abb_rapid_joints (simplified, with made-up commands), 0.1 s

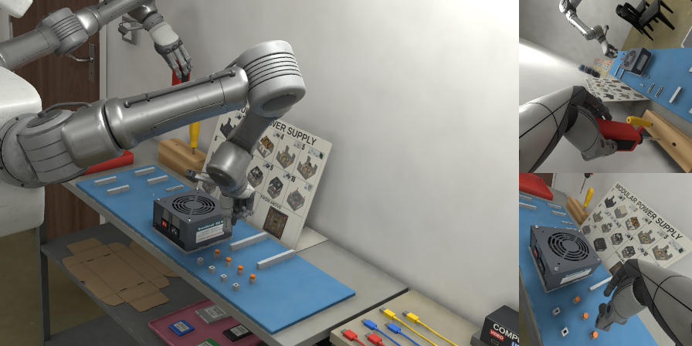R joints 108 59 -126 115 -134 25 -99, 568 -174 119, 0 1 -100, 88 48 0, 6, tips 17 35 122, 18 67 124, 7 47 81, -11 44 71. L joints 83 46 -32 25 102 -96 -110, 815 391 317, 44 -16 -89, 20 98 -7, 36, tips 14 -22 134, 26 -74 135, 7 -74 135, -11 -73 131. Torso joints 777. Base. Camera -435 -1270 922, 64 65 -41, 74 -67 9
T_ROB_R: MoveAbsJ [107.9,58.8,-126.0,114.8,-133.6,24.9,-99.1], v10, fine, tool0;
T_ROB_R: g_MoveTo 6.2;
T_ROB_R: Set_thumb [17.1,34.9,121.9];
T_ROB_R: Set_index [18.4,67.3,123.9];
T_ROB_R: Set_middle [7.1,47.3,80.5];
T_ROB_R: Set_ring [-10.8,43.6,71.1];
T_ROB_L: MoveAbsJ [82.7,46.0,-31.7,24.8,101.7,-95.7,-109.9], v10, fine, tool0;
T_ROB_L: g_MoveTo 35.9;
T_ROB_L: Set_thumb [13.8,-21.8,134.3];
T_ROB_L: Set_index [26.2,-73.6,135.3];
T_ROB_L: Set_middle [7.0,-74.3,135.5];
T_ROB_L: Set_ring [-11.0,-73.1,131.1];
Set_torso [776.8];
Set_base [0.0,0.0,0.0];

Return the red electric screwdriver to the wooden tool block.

T_ROB_R: MoveAbsJ [107.7,58.6,-126.0,114.9,-134.4,25.0,-98.2], v20, fine, tool0;
T_ROB_R: g_MoveTo 6.4;
T_ROB_R: Set_thumb [17.1,34.8,121.9];
T_ROB_R: Set_index [18.4,67.1,123.8];
T_ROB_R: Set_middle [7.0,47.5,80.1];
T_ROB_R: Set_ring [-10.8,43.5,70.4];
T_ROB_L: MoveAbsJ [72.5,50.5,-29.1,43.6,102.2,-88.4,-98.1], v800, fine, tool0;
T_ROB_L: g_MoveTo 21.1;
T_ROB_L: Set_thumb [13.8,-55.8,123.3];
T_ROB_L: Set_index [23.5,-55.2,129.4];
T_ROB_L: Set_middle [6.0,-63.8,131.2];
T_ROB_L: Set_ring [-11.0,-68.8,129.9];
Set_torso [779.6];
